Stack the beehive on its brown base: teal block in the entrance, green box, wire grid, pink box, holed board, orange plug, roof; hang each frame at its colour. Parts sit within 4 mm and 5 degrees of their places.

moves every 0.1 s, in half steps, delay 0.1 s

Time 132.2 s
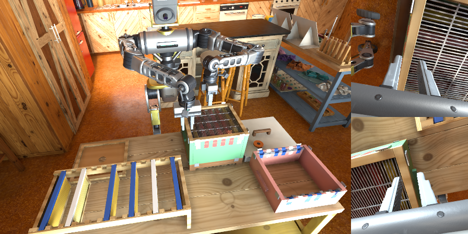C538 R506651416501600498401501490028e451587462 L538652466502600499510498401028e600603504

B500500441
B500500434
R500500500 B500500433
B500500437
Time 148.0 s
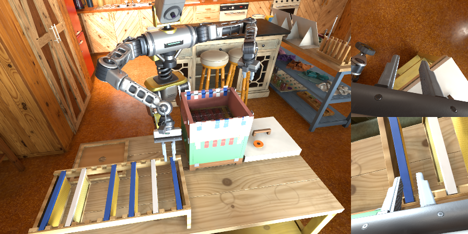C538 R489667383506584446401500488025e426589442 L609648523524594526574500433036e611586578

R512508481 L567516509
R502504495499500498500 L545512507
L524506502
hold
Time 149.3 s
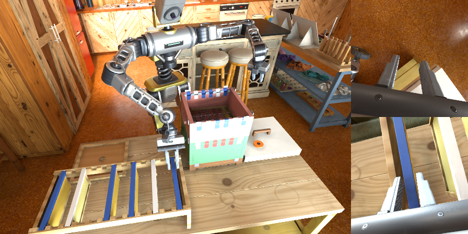C538 R492673379507584446401500487025e432594441 L622652525524594525574499433036e611590583

R500514500
hold
hold
R500498500500500500475
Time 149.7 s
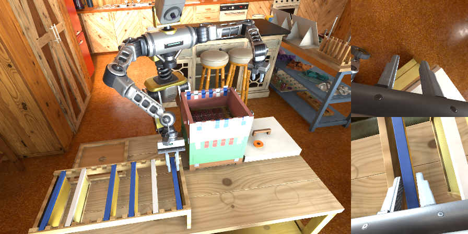C538 R492675379507584446401500487025e433596441 L622652525524594525574499433036e611590583

hold
hold
hold
R500496500
R500478500
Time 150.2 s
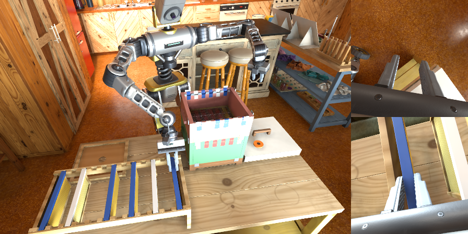C538 R492675379507584446401500487018e433596441 L622652525524594525574499433036e611590583

R500454500
R501426502e485458501 Le500502500
R503404501e484446504
R503392503 L501500502
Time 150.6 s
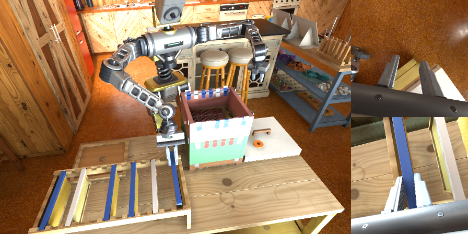C538 R492663379508584446401500487018e431591442 L622652525524594525574499433036e611590583

R503390509
R510392522
R516396532e492446512
R522400541
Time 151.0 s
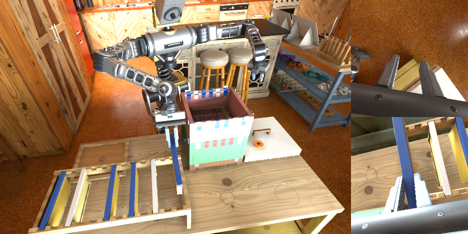C538 R493640382508584446401500487018e426580443 L622652525524594525574499433036e611590583

R524404547
R528408552
R533412554
R542422561e526454512
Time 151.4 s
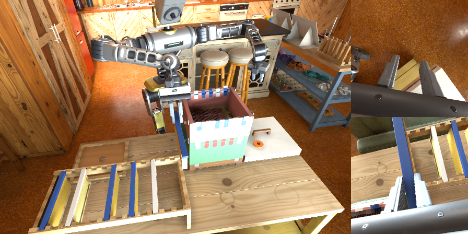C538 R499619393507584446401500487018e426569446 L622652525524594525574499433036e611590583

R552434566e537452514
R563448571
R570462574
R577478574
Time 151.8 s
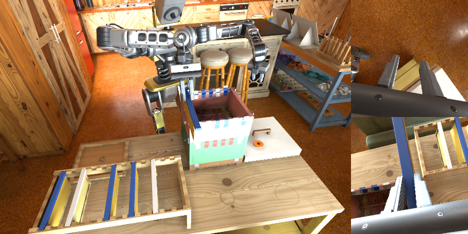C538 R512605410507584446401500487018e437559449 L622652525524594525574499433036e611590583

R580490573
R582500572e581482517
R582504572e583484522
R582506572e584492524
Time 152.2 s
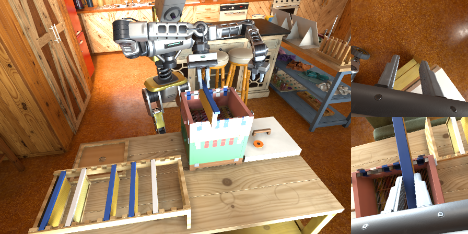C538 R528604424507584446401500487018e449556452 L622652525524594525574499433036e611590583

R582508572e585498528
R582510572e587502534
R582510572e587506538
R582512570e584512543
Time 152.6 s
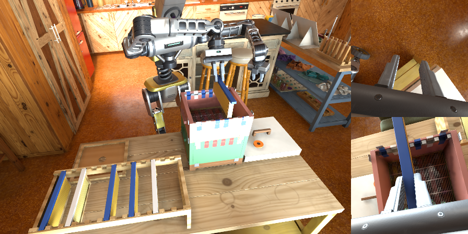C538 R548606442507584446401500487018e473555461 L622652525524594525574499433036e611590583

R576514566e579514547
R560512552
R539506537
R519504516
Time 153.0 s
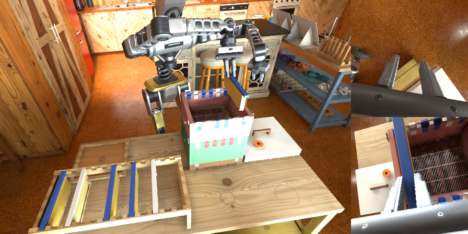C538 R560609454507584446401500487018e484558468 L622652525524594525574499433036e611590583

hold
hold
hold
R500498500
hold
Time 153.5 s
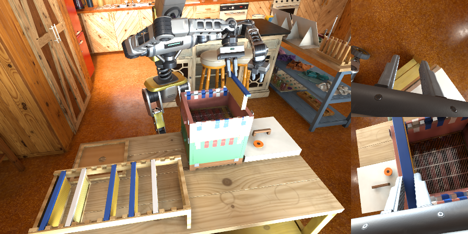C538 R561609455507584446401500487018e487559470 L622652525524594525574499433036e611590583

R500506500
R499520498498502501500
R499538496
R499554496
R499566496
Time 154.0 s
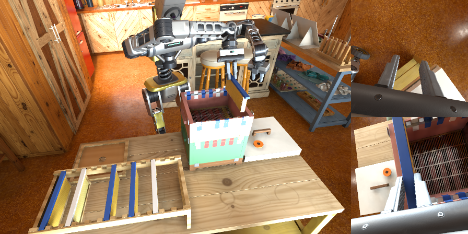C538 R561613454506583445401500488018e488561469 L622652525524594525574499433036e611590583

R499570498e508526493
R501562502e509522497
R501544502e507518497
R500524500
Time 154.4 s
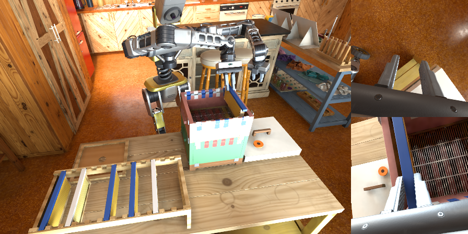C538 R561629454506583445401500488018e489567467 L622652525524594525574499433036e611590583

hold
hold
R500500500
R500500500
R500502500498500501500
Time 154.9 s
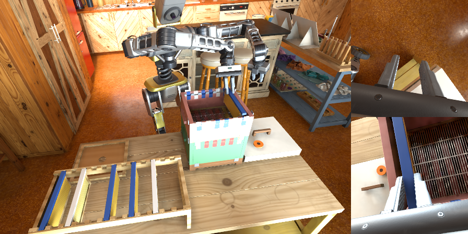C538 R561631454507583445401500487018e490568467 L622652525524594525574499433036e611590583

R498506501496498500500
R499512503493498498500
R500514504
R500518504501500502500
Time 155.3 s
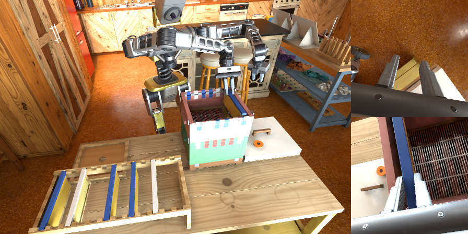C538 R561632454508582443401500487018e490568467 L622652525524594525574499433036e611590583

R501522502507500502500
R500518500506500500510
R499506498504500499504
R499500498500500500500
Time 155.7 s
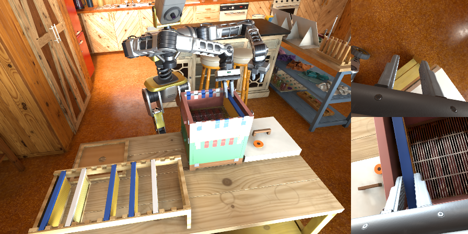C538 R561637454507583445401500487027e490571466 L622652525524594525574499433036e611590583

hold
R500490500
R500468500
R495444498500500500507
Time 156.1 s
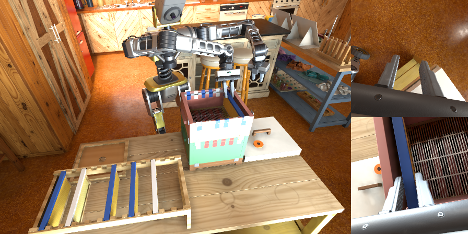C538 R561636454507583445401500487022e490571466 L622652525524594525574499433036e611590583

R484424491e476456498
R461426476e454452485
R435446458e432460466
R417468443e415472455
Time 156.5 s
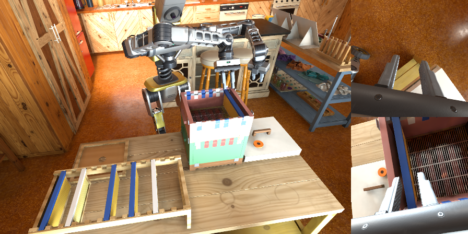C538 R557622452507583445401500487029e484562465 L622652525524594525574499433036e611590583

R409484440e409482455
R407496441e406490460
R407502441e406494467
R407506441e406500471
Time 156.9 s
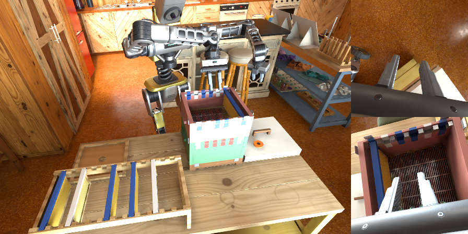C538 R538617439508583445401500486029e465558455 L622652525524594525574499433036e611590583

R409510440e408508477
R411514437e410514482
R412520437e412520486
R414526436e416522491
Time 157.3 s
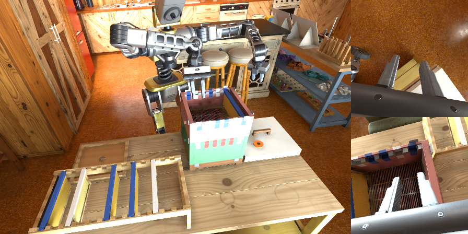C538 R518619425507583445401500486029e444559449 L622652525524594525574499433036e611590583

R417532437e421526495
R422540435e431530498
R429548435
R435558435
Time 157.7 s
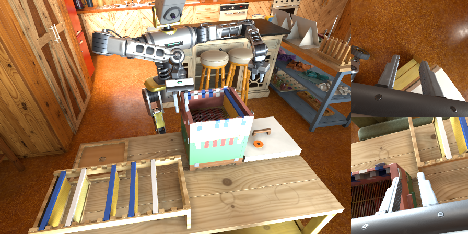C538 R501626411507583445401500486029e426565447 L622652525524594525574499433036e611590583

R442566436
R449572438
R452576439e483536496
R454578438e490534495
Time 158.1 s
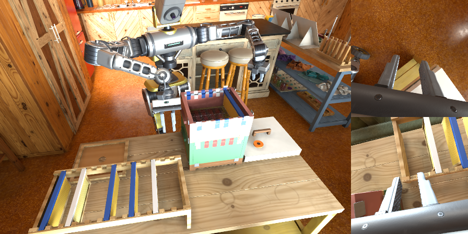C538 R488640397507584445401500487029e418574447 L622652525524594525574499433036e611590583

R454578438e493540494
R455578442e495552493
R456576444e494554496
R460566451
